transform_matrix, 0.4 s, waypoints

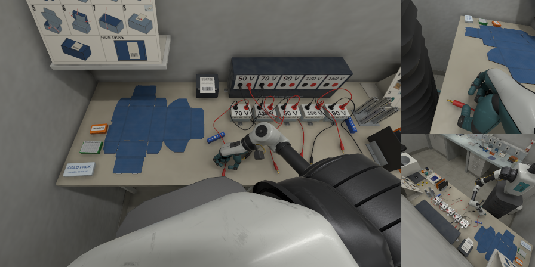R 228 -198 31, -38 28 -88, 59 80 0, 11, tips 18 29 106, 18 65 108, 6 43 74, -10 40 66, -22 39 60. Base. Head -20 60. Camera 54 -27 714, 46 -17 -87, -34 -94 0
matrix: -0.710 0.595 -0.376 0.228 0.526 0.804 0.279 -0.198 0.468 0.000 -0.884 0.031; gripper: 0.011; thumb: 0.018 0.029 0.106; index: 0.018 0.065 0.108; middle: 0.006 0.043 0.074; ring: -0.010 0.040 0.066; little: -0.022 0.039 0.060
base: 0.000 0.000 0.000
head: -0.350 1.051

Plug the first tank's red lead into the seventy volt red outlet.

matrix: -0.711 0.595 -0.376 0.213 0.525 0.804 0.280 -0.188 0.469 0.002 -0.883 -0.005; thumb: 0.018 0.028 0.106; little: -0.021 0.039 0.060
